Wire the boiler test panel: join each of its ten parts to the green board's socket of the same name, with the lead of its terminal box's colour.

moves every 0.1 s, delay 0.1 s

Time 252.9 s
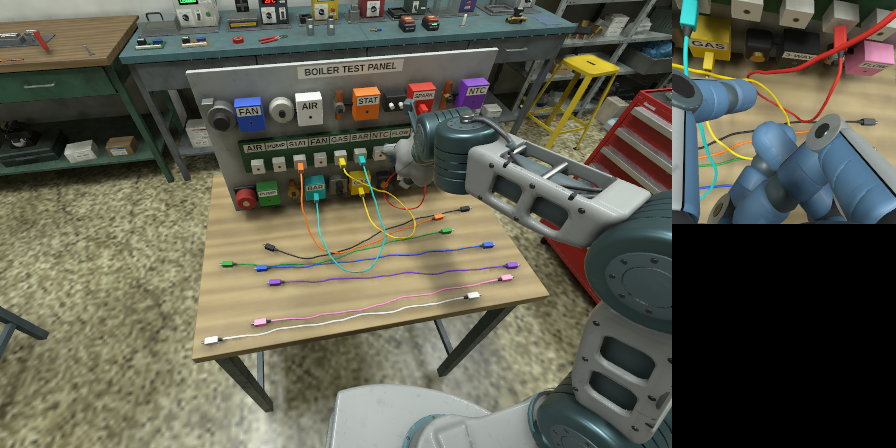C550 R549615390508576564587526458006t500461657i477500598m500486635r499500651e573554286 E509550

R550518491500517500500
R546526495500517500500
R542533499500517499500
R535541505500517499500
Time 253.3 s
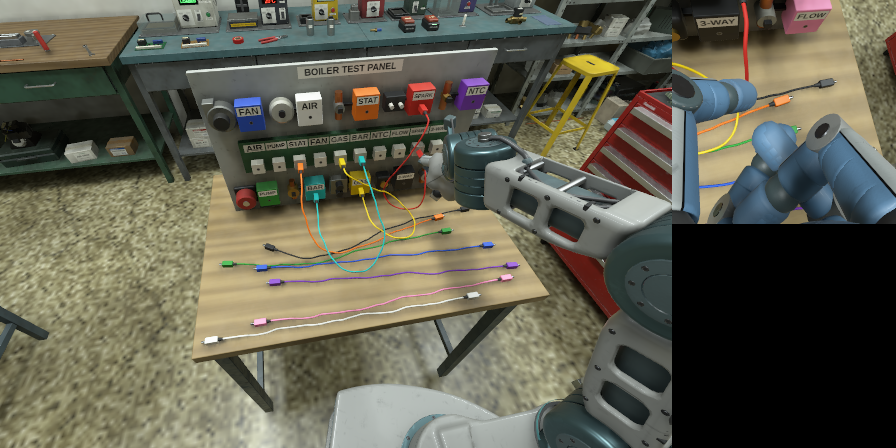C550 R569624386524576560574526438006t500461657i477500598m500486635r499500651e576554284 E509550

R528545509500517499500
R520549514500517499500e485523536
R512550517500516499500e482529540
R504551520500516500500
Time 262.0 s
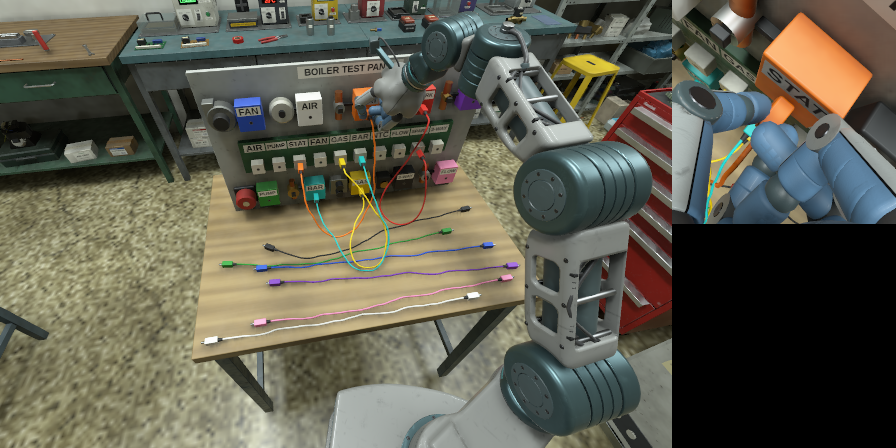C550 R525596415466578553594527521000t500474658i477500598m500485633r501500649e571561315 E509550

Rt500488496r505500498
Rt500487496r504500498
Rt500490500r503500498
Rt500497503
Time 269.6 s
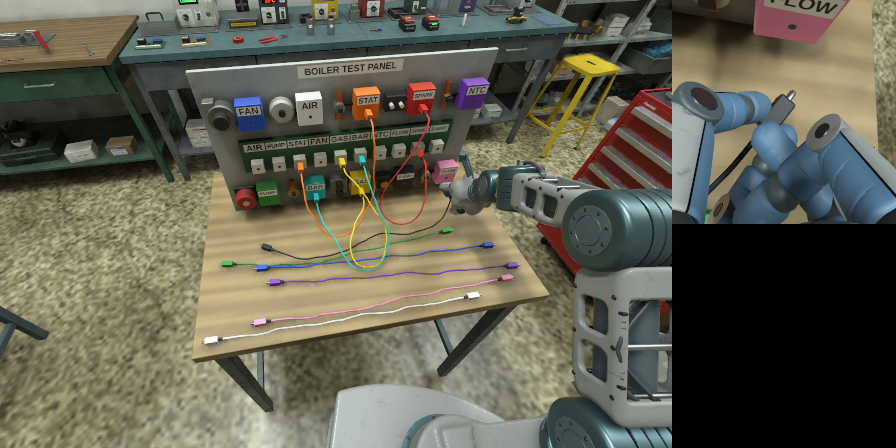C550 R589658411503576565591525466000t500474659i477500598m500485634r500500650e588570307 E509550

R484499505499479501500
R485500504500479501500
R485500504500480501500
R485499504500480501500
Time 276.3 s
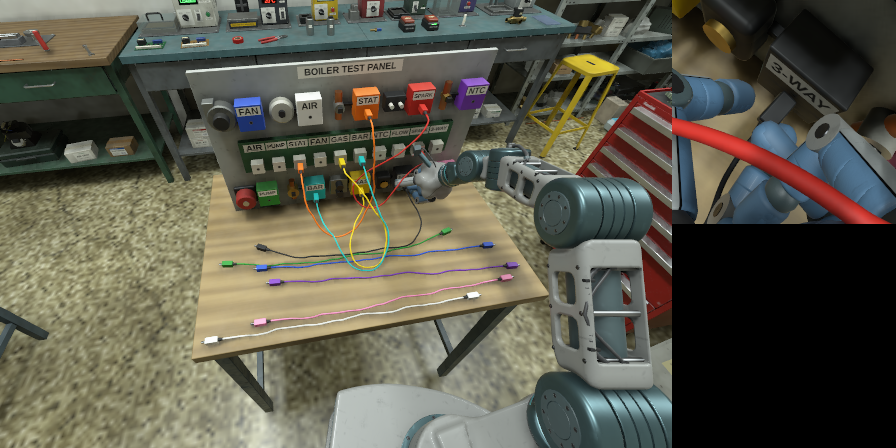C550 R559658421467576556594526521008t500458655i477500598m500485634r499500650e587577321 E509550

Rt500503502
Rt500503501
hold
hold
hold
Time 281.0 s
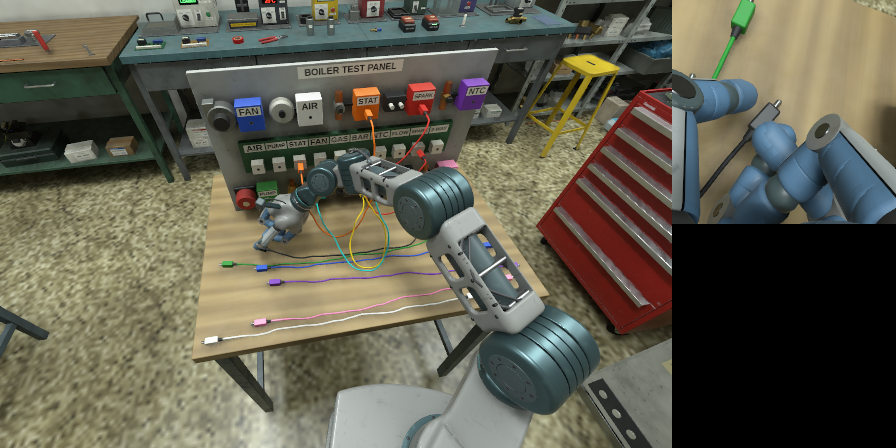C550 R454665380435576495523526594006t500461658i477500598m500486635r499500651e541589337 E509550

hold
hold
R501508500
R501516500500501500500
R501520500
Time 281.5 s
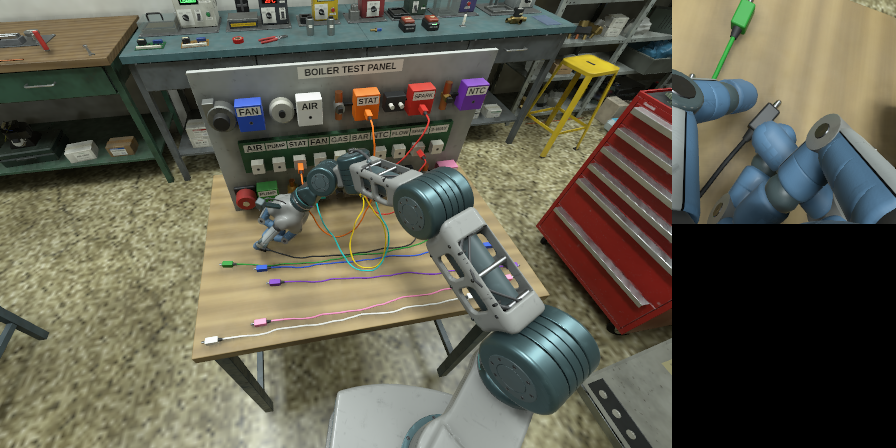C550 R454665380435576495523526594006t500461658i477500598m500486635r499500651e541590337 E509550

R500517499
R500510500
hold
hold
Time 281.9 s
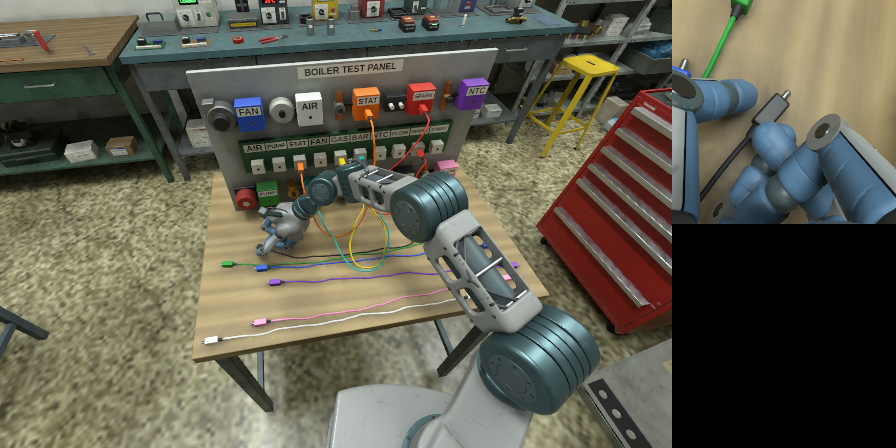C550 R454672380435576496524526594006t500461658i477500598m500486635r499500651e540592338 E509550

hold
R500500500t500514503
Rt500517501
Rt500526493
Rt500532484
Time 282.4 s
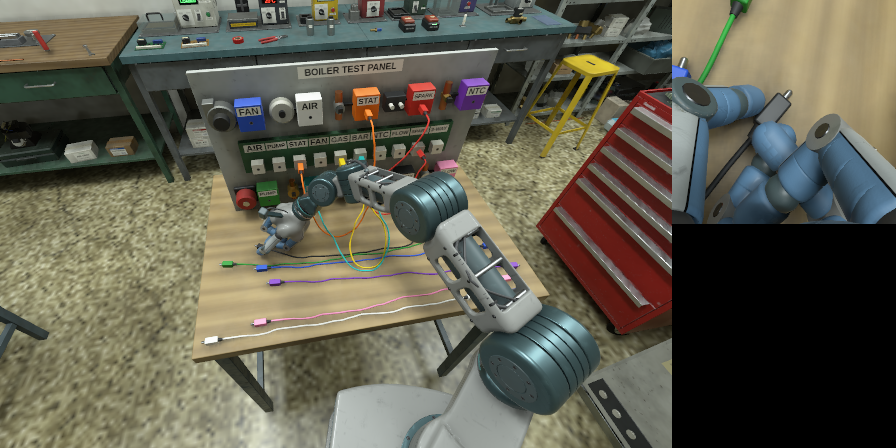C550 R454672380435576496524526594000t500471660i477500598m500486635r499500651e540593338 E509550

Rt500532482r505500497
Rt500532482r508500494
Rr511500491
Rt500532482r513500490
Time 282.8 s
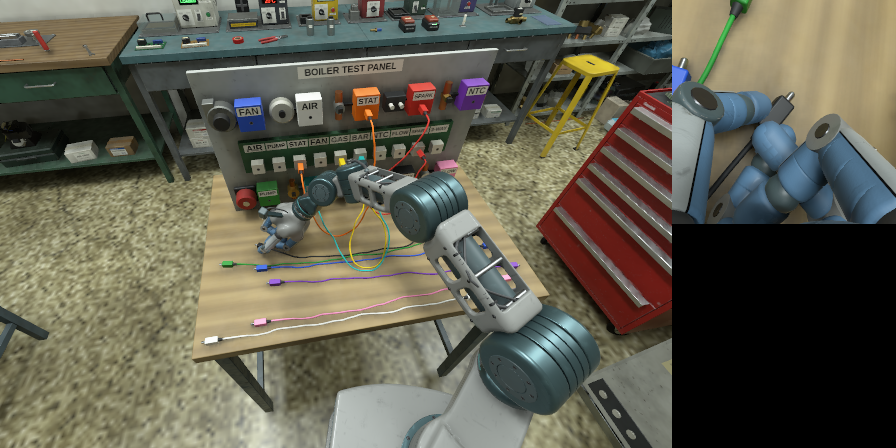C550 R454672380435575496524526594000t500474659i477500598m500486635r498500651e540592338 E509550

Rr514500489
Rr516500487
hold
hold
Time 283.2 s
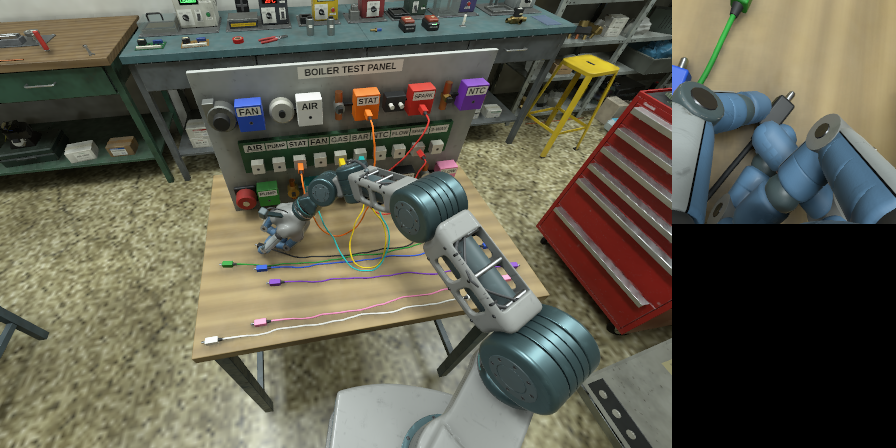C550 R454672380435576496524526594000t500474659i477500598m500486635r499500651e540593338 E509550

hold
R502490493
R506479485500501500500
R513469474500504500500e518474470
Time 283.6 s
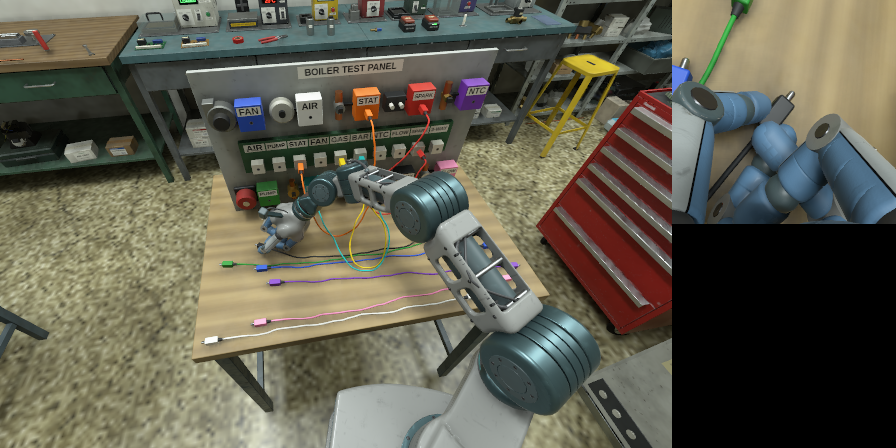C550 R454671379435576496524526594000t500474659i477500598m500486635r499500650e541591337 E509550

R519467467500506500500
R526468463500508500500
R531472462500509500500
R536476463499509499500
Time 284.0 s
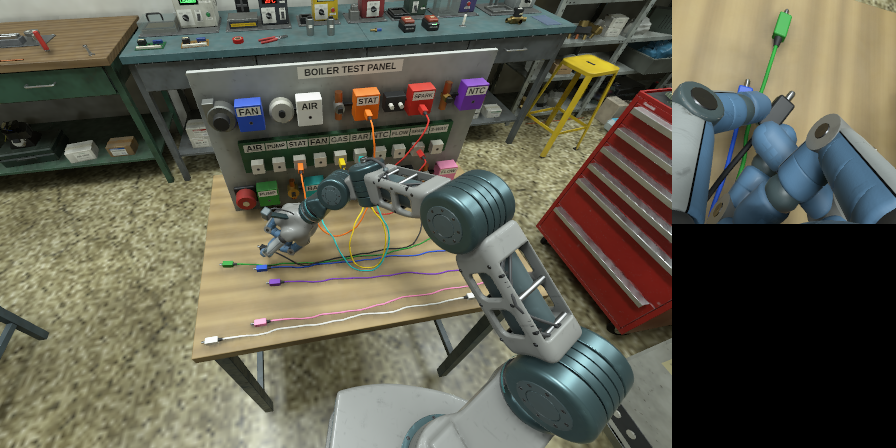C550 R462658367434575502532525591000t500474659i477500598m500486635r499500650e550578322 E509550

R539478465499509499500
R542481468499509499500
R545483471499509499500
R547484474499508500500
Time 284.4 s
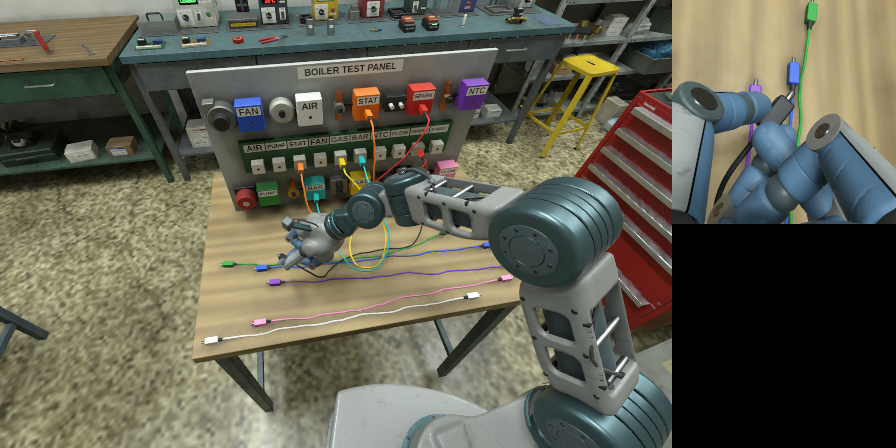C550 R478649352435576511544525586000t500474659i477500598m500486635r499500650e563564301 E509550

R548486477499508499500
R550487480499509499500
R552488483499509499500
R554489487499509499500e522491458
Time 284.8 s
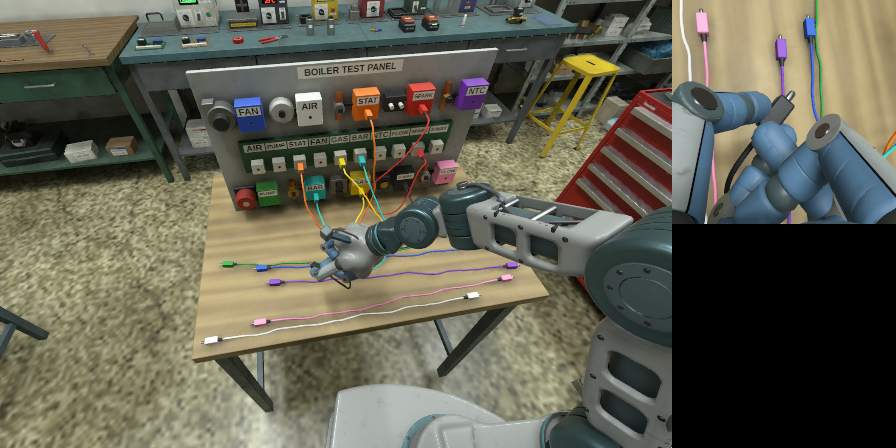C550 R498642342438576519555526579000t500474659i477500598m500486635r499500650e575555282 E509550

R555490491499509499500
R554490495499509500500
R555490500499509500500
R556491505499509499500
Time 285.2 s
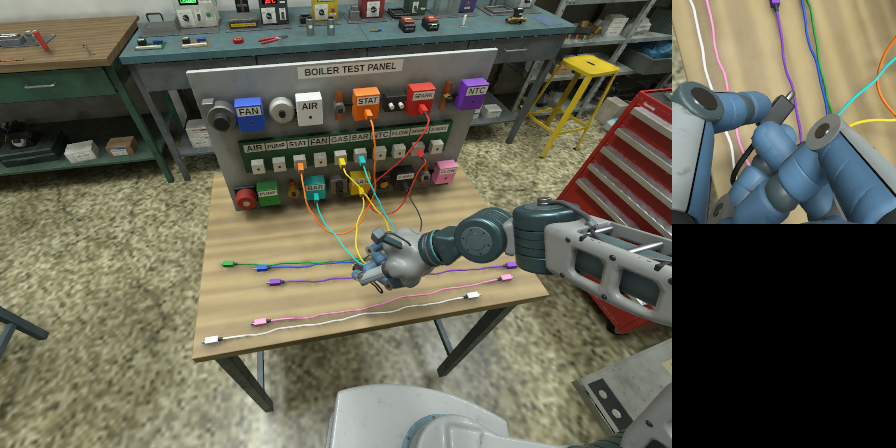C550 R518638338441576526565526572000t500474659i477500598m500486635r499500650e584552266 E509550

R555492508500509499500
R554493513499509499500
R553493518499509500500
R551493523499510500500
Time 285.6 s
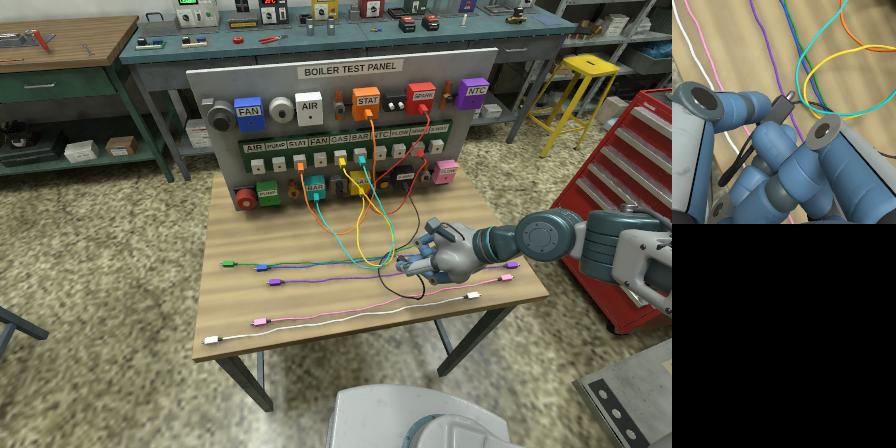C550 R544634341445576534575526561000t500474659i477500598m500486635r499500650e588551259 E509550

R548494527500510500500
R544494533500510499500
R541494537500510499500
R536495542500510500500
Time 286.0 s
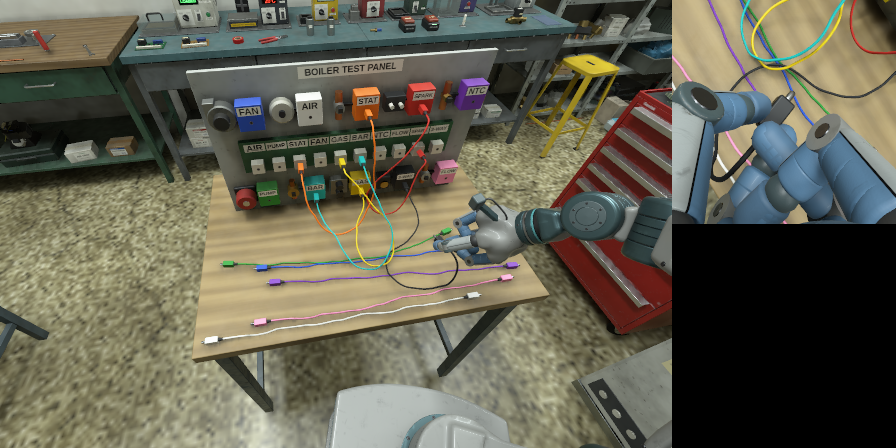C550 R565631352451577541583526550000t500474659i477500598m500486635r499500650e593552263 E509550

R532496545500510500500e512511529
R526496549500510499500e510513532
R521496550500510499500
R514497553500510500500
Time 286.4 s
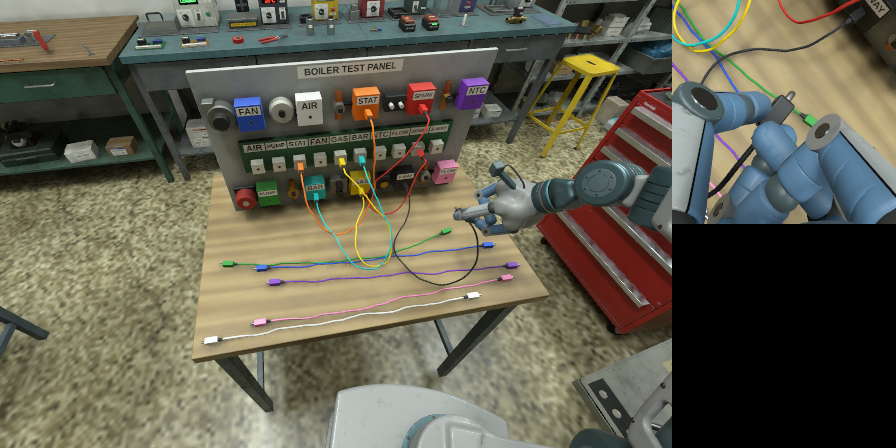C550 R578630368456577546588527539000t500474659i477500598m500486635r499500650e598556276 E509550

R509498555500510500500
R503498556500509500500
R497498556501508499500
R492500556
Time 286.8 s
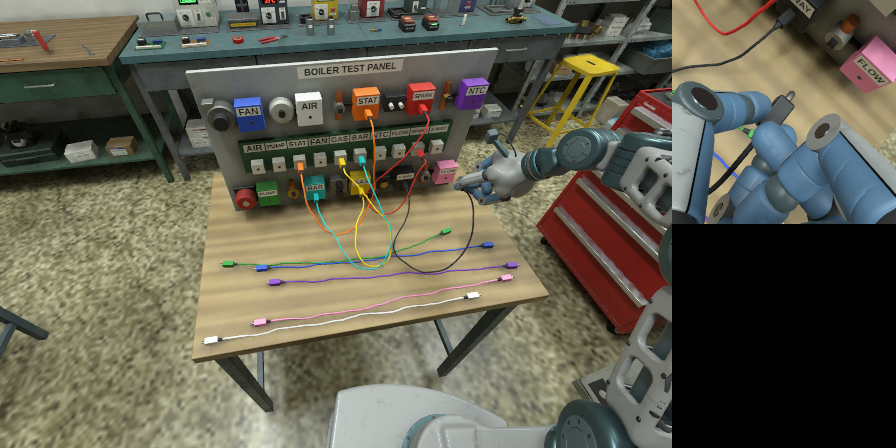C550 R584628390463578551593527526000t500474659i477500598m500486635r499500650e599561293 E509550

R489501554
R488501545e495519539
R489501532
R493500516
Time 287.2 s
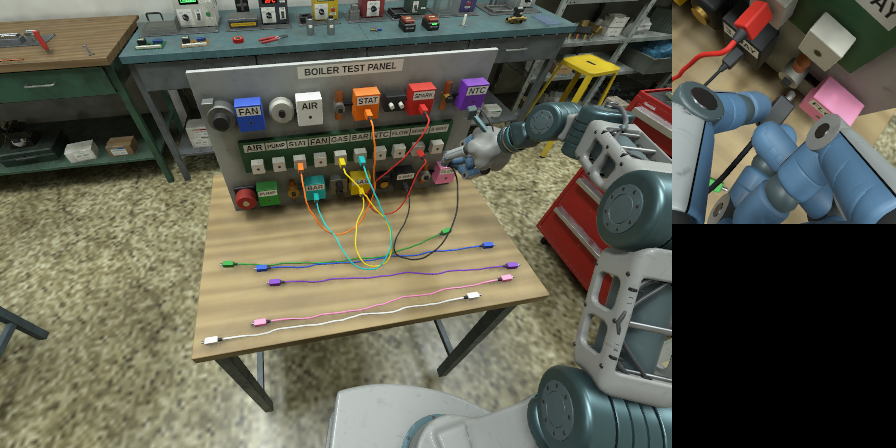C550 R580629415466578553594526522000t500474659i477500598m500486635r499500650e597568311 E509550

hold
hold
hold
hold
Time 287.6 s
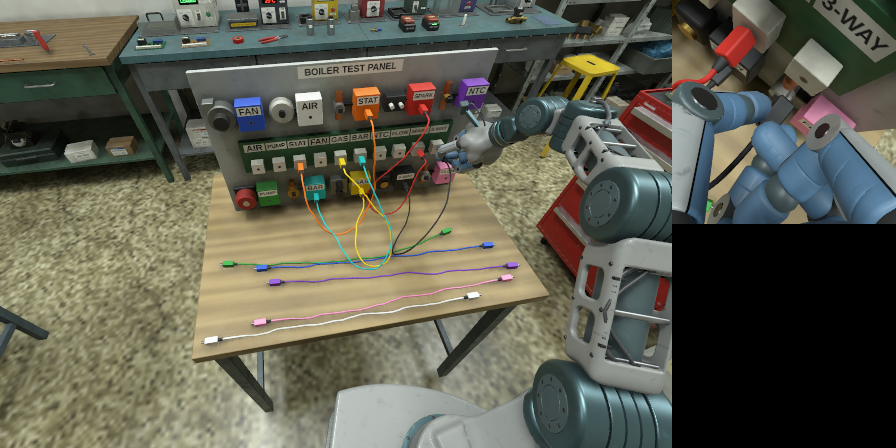C550 R579629419466578553594526522000t500474659i477500598m500486635r499500650e597570316 E509550

hold
R501500500
hold
hold
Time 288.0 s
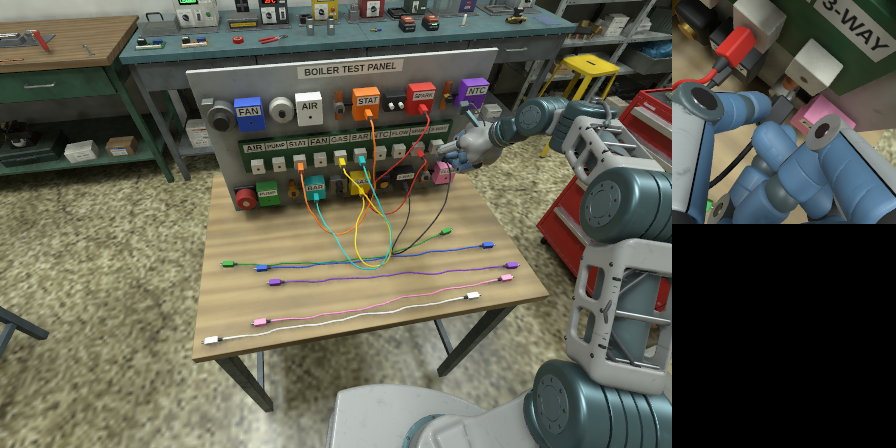C550 R579629419466577554594526522000t500474659i477500598m500486635r499500650e597570315 E509550

hold
R498500505
R498500509
R497501510
R498500508
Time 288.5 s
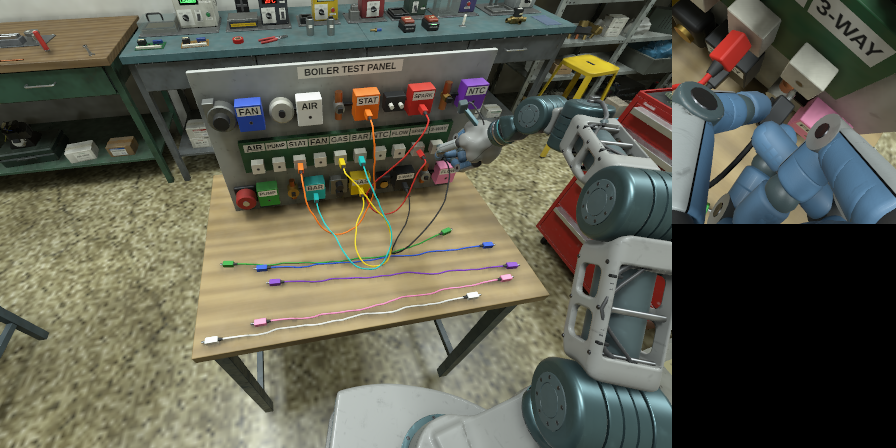C550 R578629421466577553594526522000t500474659i477500598m500486635r499500650e596571317 E509550

R499500506
R499500506
R499500506
R499500505500501500500
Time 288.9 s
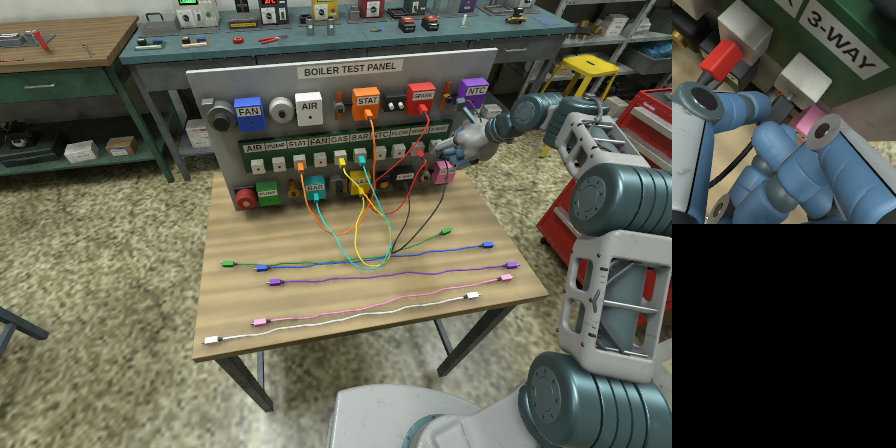C550 R578629424466578553594526522000t500474659i477500598m500486635r499500650e596572320 E509550

hold
hold
R499501505
R499501507
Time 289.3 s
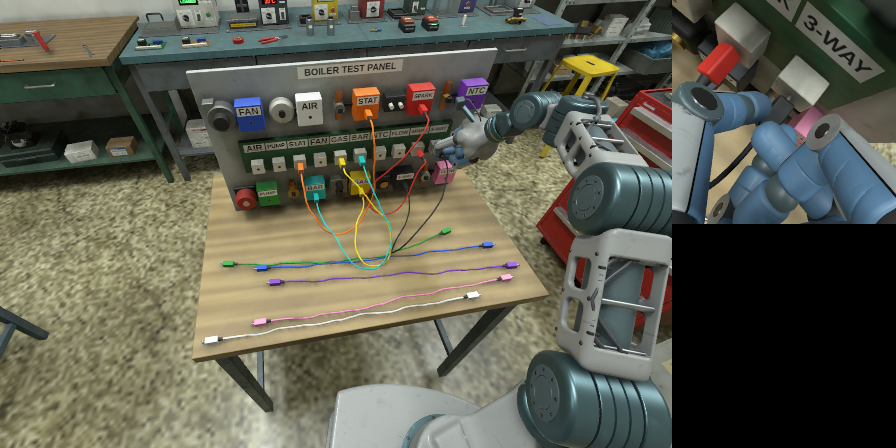C550 R578629424466578553594526522000t500474659i477500598m500485634r500500650e596572321 E509550

R498501508
R498501508
R498502508
R499501506
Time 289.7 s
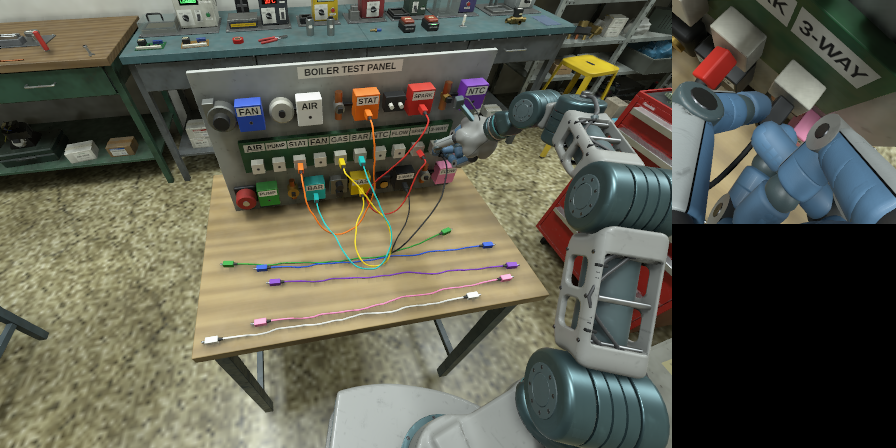C550 R578629425466578553594526522000t500474659i477500598m500485634r500500650e596572322 E509550

R499501506
hold
R499501507
hold
hold
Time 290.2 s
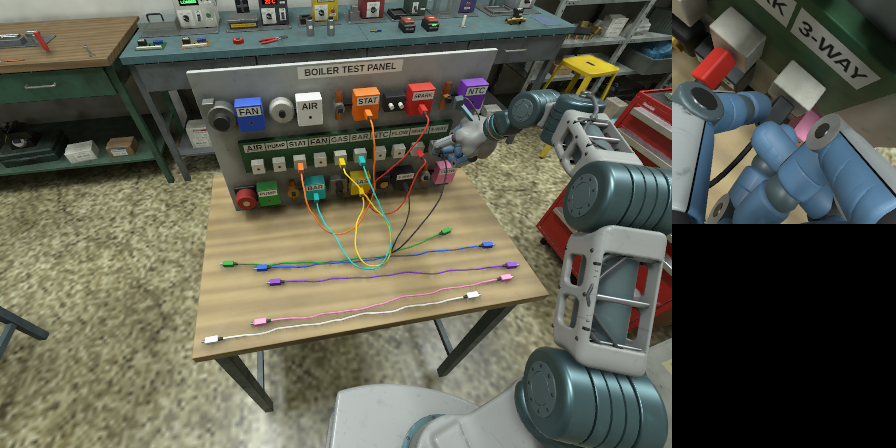C550 R578629426466578553594526522000t500474659i477500598m500485634r500500650e596573323 E509550

R500501502
R500501498
R500501497
hold
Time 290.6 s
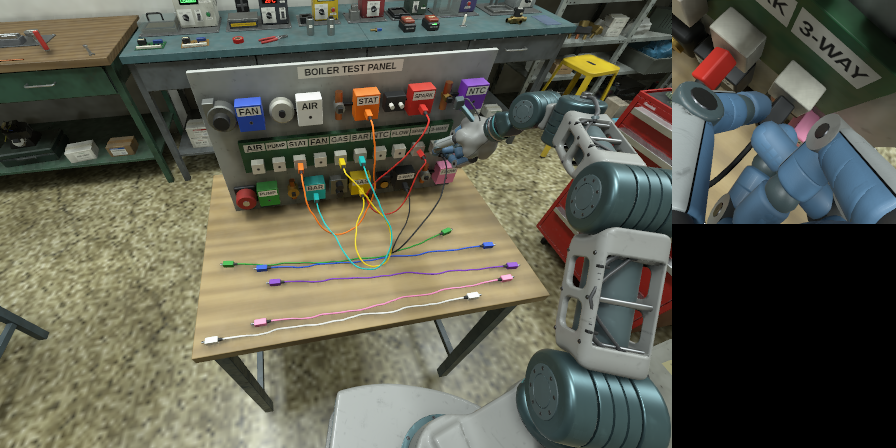C550 R578629425466577554594526521000t500474659i477500598m500485634r500500650e596572321 E509550

R500500498
hold
hold
hold
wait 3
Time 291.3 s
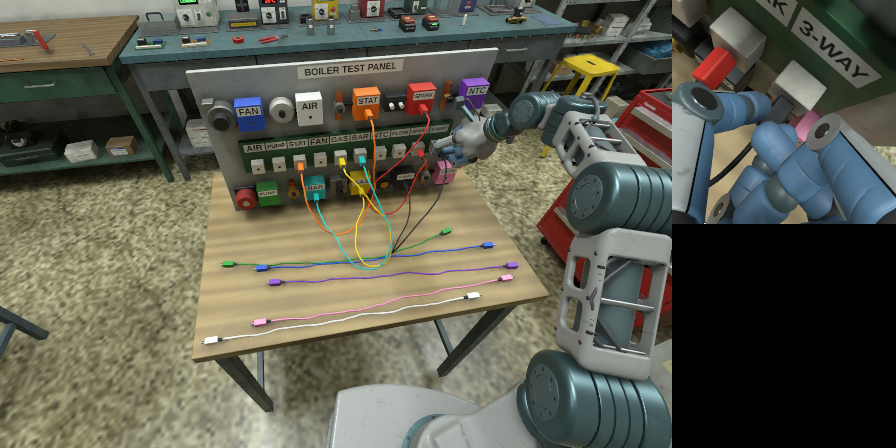C550 R578629425467577554594526521000t500474659i477500598m500485634r500500650e596572320 E509550

hold
hold
hold
hold
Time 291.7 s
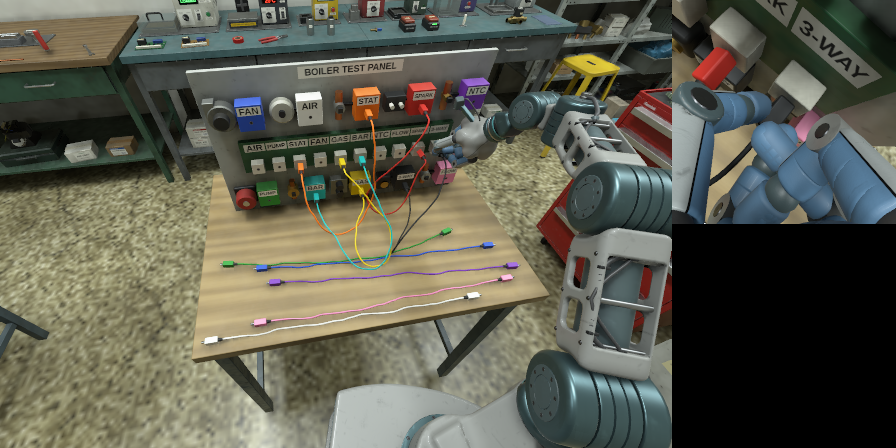C550 R578629425467577554594526521000t500474659i477500598m500485634r500500650e596572320 E509550

hold
hold
hold
hold
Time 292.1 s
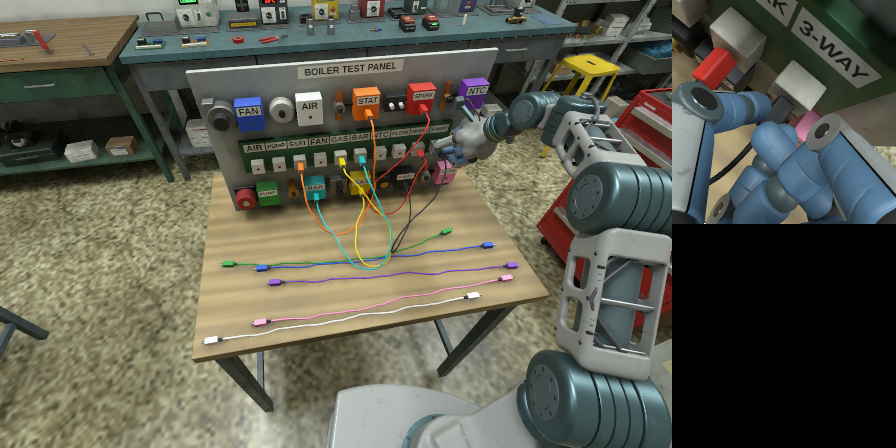C550 R578629425467577554594526521000t500474659i477500598m500485634r500500650e596572320 E509550

hold
Rt500528485r502500499
Rt500492498r504500497
Rt500487497r506500496
Rt500488495
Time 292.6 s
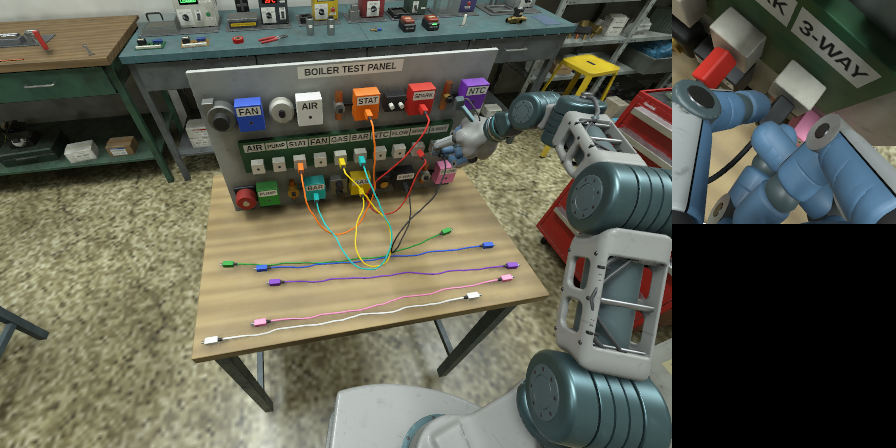C550 R578629425467577554594526521000t500471657i477500598m500485634r499500650e596572320 E509550

Rt500482498r504500497
Rt500493502r503500498
Rt500500503
Rt500506502
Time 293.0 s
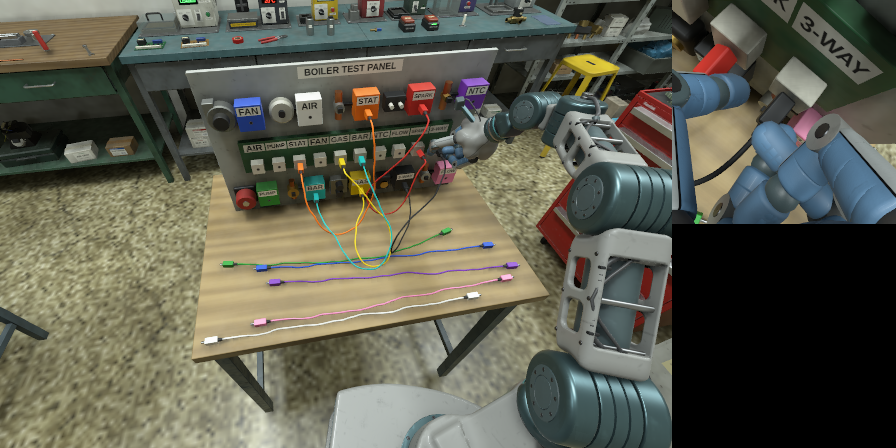C550 R578629424467578554594526521012t500455656i477500598m500486634r499500650e596572320 E509550

hold
hold
hold
R501489492
R502477483
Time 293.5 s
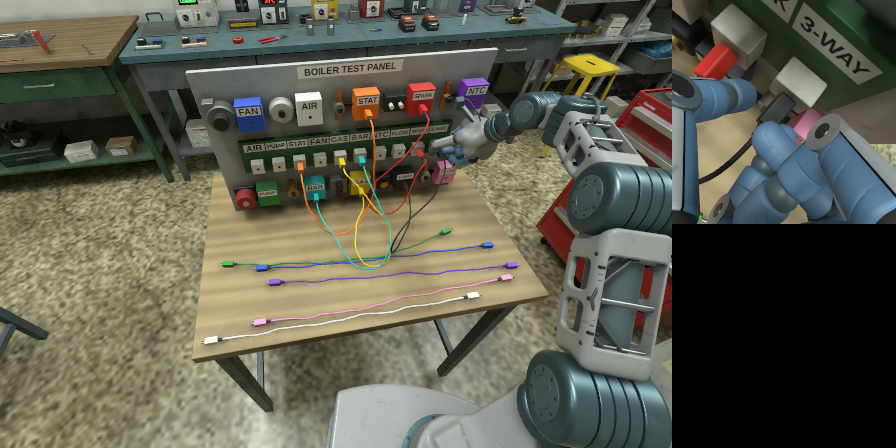C550 R578629424467578554594526521006t500461657i477500598m500486635r499500651e596572320 E509550

R502467470
R501468461
R494475454e498478455
R486485450e495481451
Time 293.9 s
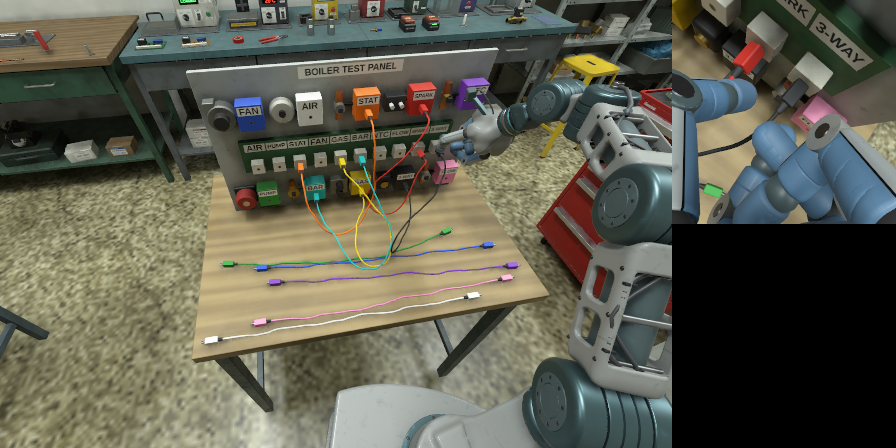C550 R578618413467577554594526521006t500461657i477500598m500486635r499500651e596564309 E509550

R478494449
R472500452
R467506456
R463509459499499500500
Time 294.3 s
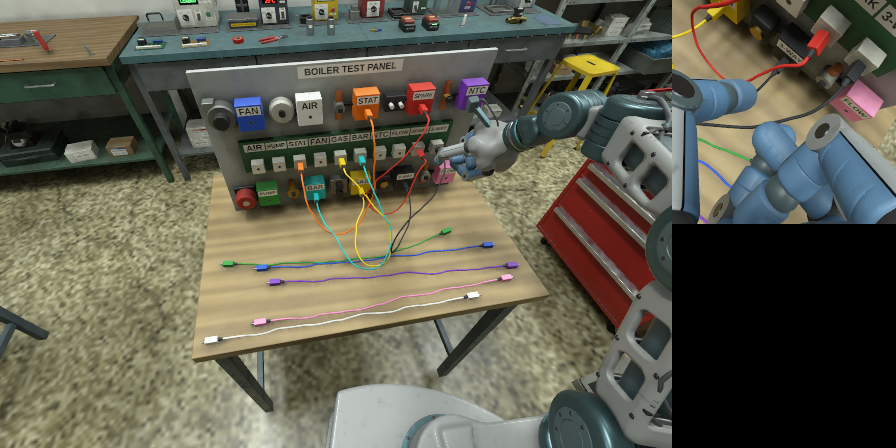C550 R570614393467577554594526521006t500461657i477500598m500486635r499500651e592556288 E509550

R461512462499497500500
R459513465499494500500
R456515469500489500500
R455516472500484500500
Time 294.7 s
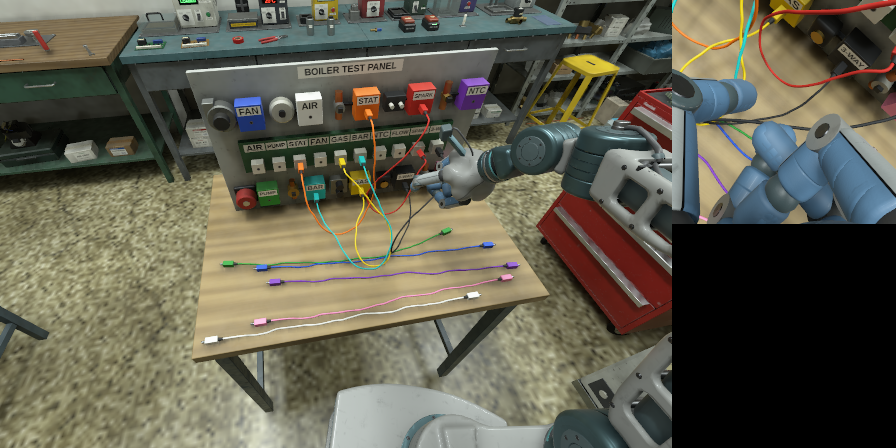C550 R554619376465577552593526525006t500461657i477500598m500486635r499500651e588551274 E509550

R454516475500482501500
R453516477500482501500
R452517478500482500500
R451517480500482500500
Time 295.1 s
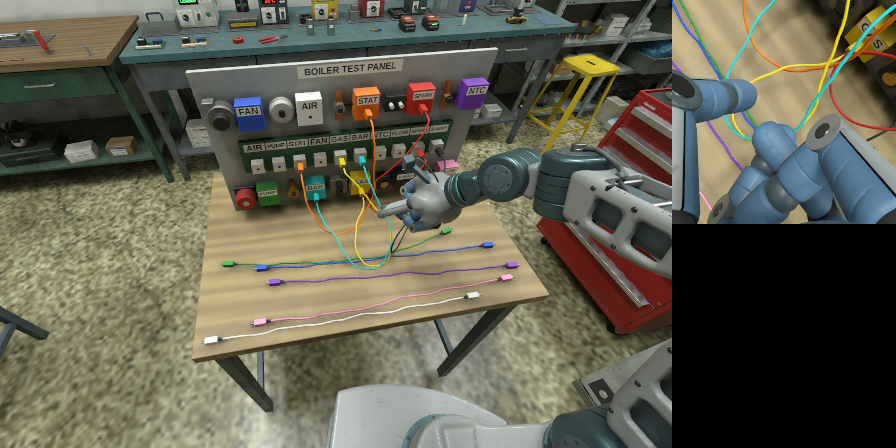C550 R534625365453577543585526546006t500461657i477500598m500486635r499500651e585551273 E509550

R450517483500482501500
R450518484500483501500e485508522
R450518486500483500500e482510524
R450518487500483500500e480510527
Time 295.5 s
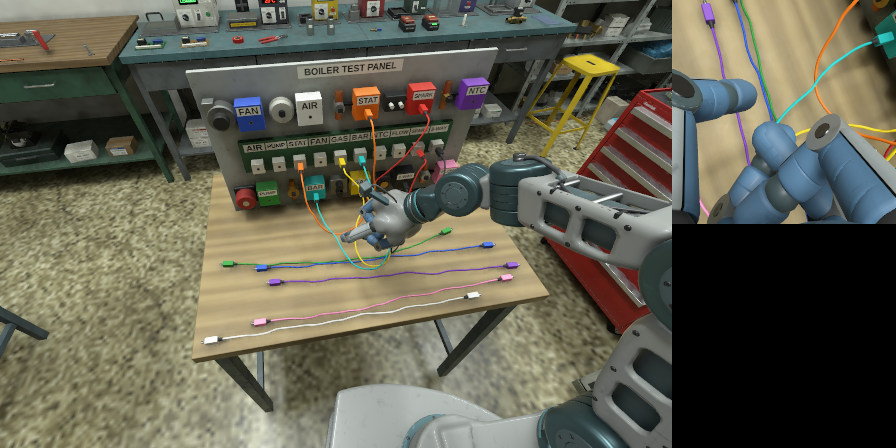C550 R513633357443577530570526567006t500461657i477500598m500486635r499500651e580553281 E509550

R448518490501482501500e477512530
R448518492501483501500
R448518493500483501500
R448518495500483501500
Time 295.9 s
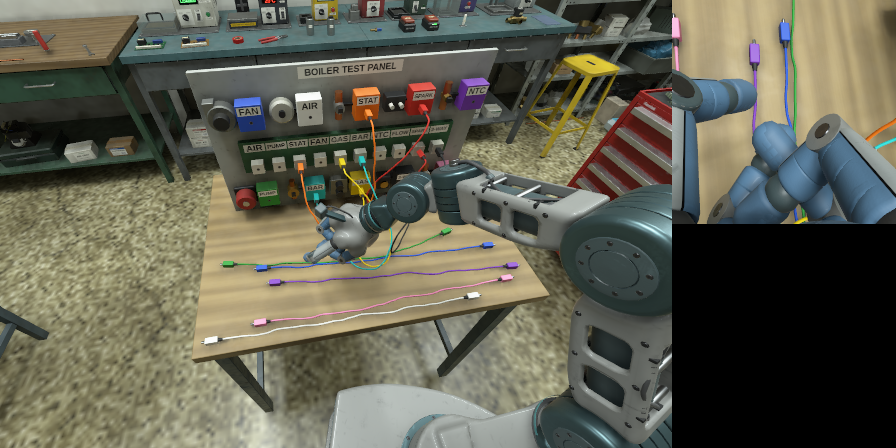C550 R491641352438577515551525582006t500461657i477500598m500486635r499500651e571558293 E509550

R448518499500483501500
R447518501501483501500
R447518504501484501500
R448519508500484501500
